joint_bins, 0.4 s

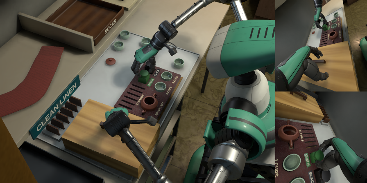R joints -20 137 49 119 103 -39 28, 521 -68 886, 0 0 -100, 76 65 0, 38, tips 15 20 125, 24 73 125, 6 73 125, -10 43 56, -22 42 51. L joints 139 85 -95 110 123 -81 -34, 467 293 957, 0 0 -100, -43 90 0, 62, tips 15 -8 124, 24 -85 126, 6 -85 125, -10 -40 66, -21 -40 59. Torso joints 102. Base. Camera 202 840 1866, 24 -61 -76, -93 -36 0

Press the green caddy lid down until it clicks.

128 128 128 128 128 128 128 123 128 126 128 128 131 128 128 131 128 128 126 133 128 126 132 128 128 128 128 128 128 128 164 128 128 128 128 128 128 128 128 128 128 128 128 128 128 128 128 128 128 128
